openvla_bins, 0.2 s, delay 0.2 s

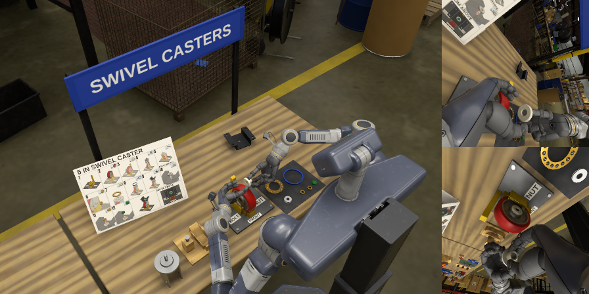R 120 134 1622, -80 46 -39, 14 77 62, 14, tips 15 32 124, 24 60 126, 7 61 125, -10 43 56, -22 42 51. L 77 159 1601, 78 -46 43, 55 16 -82, 56, tips 15 -11 124, 23 -83 125, 6 -82 125, -10 -41 66, -22 -40 59. Base. Camera 1472, -1 -70 -72

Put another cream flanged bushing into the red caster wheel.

128 128 128 128 128 128 0 128 128 128 128 128 128 128 128 128 128 128 128 128 128 128 131 126 129 130 132 127 149 128 128 128 128 128 128 128 128 128 128 128 128 128 128 128 128 128 128
